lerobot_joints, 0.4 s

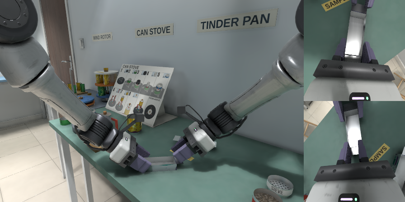R joints -33 8 -21 79 62 -50 61, 29 -40 44, -9 76 -64, 99 12 0, 21. L joints -34 11 -24 73 81 -37 53, 17 66 24, 10 -76 -64, -99 -12 0, 43. Torso joints 656. Base. Camera -458 16 351, 96 5 -28, 5 -100 -1
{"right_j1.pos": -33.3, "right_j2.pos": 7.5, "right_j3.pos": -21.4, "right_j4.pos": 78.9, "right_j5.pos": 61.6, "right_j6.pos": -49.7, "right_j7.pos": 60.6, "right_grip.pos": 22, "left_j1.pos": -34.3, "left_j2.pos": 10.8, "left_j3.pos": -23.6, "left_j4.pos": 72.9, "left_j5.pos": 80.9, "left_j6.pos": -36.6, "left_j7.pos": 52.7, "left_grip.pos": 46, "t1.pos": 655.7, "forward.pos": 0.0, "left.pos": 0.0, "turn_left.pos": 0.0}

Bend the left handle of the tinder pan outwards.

{"right_j1.pos": -33.7, "right_j2.pos": 7.7, "right_j3.pos": -21.4, "right_j4.pos": 80.1, "right_j5.pos": 60.8, "right_j6.pos": -49.9, "right_j7.pos": 61.7, "right_grip.pos": 22, "left_j1.pos": -34.2, "left_j2.pos": 10.7, "left_j3.pos": -23.6, "left_j4.pos": 72.6, "left_j5.pos": 81.1, "left_j6.pos": -36.6, "left_j7.pos": 52.5, "left_grip.pos": 35, "t1.pos": 655.5, "forward.pos": 0.1, "left.pos": 0.0, "turn_left.pos": 0.0}
